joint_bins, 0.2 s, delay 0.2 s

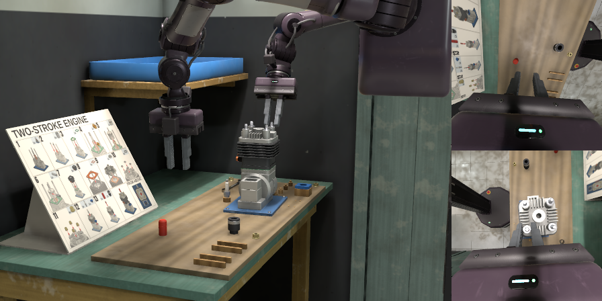R joints 114 75 -125 112 -61 25 36, 416 -259 236, -2 47 -88, 100 5 0, 17. L joints 102 28 -120 90 -60 13 -114, 521 118 184, 1 -11 -99, -100 -5 0, 26. Torso joints 809. Base. Camera -92 1473 475, 34 -92 -17, -94 -35 0

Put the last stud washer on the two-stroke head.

128 128 128 129 127 126 129 74 128 128 128 128 128 128 128 61 128 128 128 128
